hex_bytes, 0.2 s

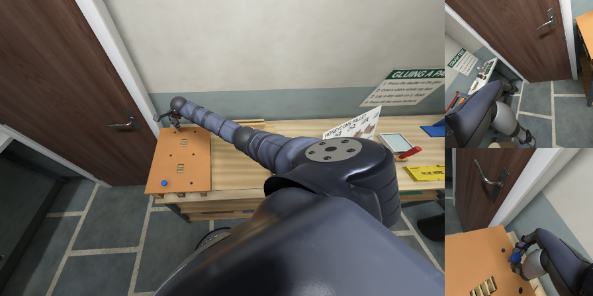R -249 597 563, 1 100 0, -61 1 79, 17, tips 15 30 124, 24 61 126, 7 63 125, -10 43 55, -22 42 51. L -534 468 -66, 0 100 0, 61 0 -79, 96, tips 15 12 123, 21 -106 124, 4 -106 125, -13 -107 122, -28 -104 102. Base. Head -38 55. Camera 767, 0 82 57, 100 0 0

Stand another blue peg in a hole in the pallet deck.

89E90484880180071BFAC800800800800800800800800800800800800800800800800800800800800800000800800800800800800800800800800800800800800800800800800800800
